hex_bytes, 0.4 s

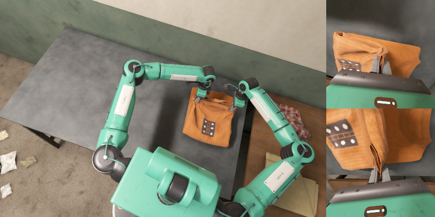R 485 1047 505, -4 99 -15, 25 16 95, 9. L 288 1049 558, -4 99 -16, 25 16 95, 8. Base. Camera 1175, 7 90 42, 100 -8 0

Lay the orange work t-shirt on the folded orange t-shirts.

7FA8BD87383D7FF7FAF307F48B587183F80380DF49800800800
